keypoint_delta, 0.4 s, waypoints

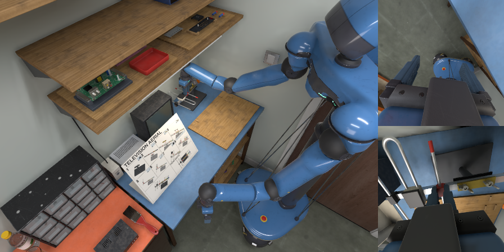R -65 1052 1166, -1 100 0, 56 0 83, 15. L 37 1120 373, 0 100 0, -4 0 100, 94. Base. Camera 1196, -3 77 63, 100 4 0

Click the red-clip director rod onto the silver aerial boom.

R499500500495501491508501509 L500500500 B500500500
